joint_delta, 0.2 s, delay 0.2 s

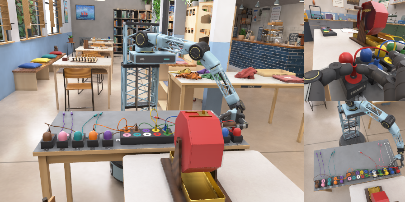R joints -32 90 9 54 75 -79 53, 917 302 66, 77 -63 -15, -63 -77 0, 5, tips 0 -16 157, 30 90 178, 0 12 160, -30 90 178. Torso joints 641. Base. Camera 1984 -549 614, -91 29 -31, 30 95 4

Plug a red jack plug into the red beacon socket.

R500518500481499504497495t500522485i500503499m500464472r500504499 B500500500
